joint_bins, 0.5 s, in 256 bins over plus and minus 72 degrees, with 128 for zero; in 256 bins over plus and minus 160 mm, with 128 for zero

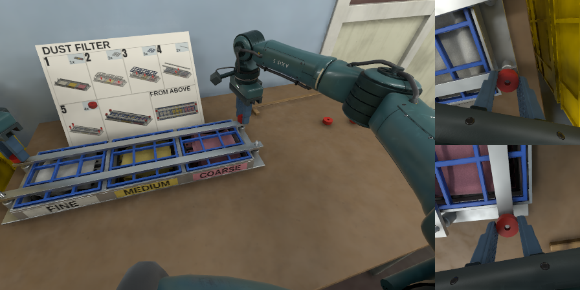R joints 84 31 -81 57 -97 92 -70, 603 -259 74, -1 -1 -100, 100 10 -1, 30. L joints 90 34 -94 44 -87 87 162, 617 351 75, 0 -1 -100, 47 88 -1, 29. Torso joints 263. Base. Head -17 43. Camera 109 -24 456, 70 -22 -68, -29 -96 0

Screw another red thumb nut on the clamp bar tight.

128 128 128 128 128 128 128 35 128 128 128 128 128 128 110 56 128 128 128 128 128 128
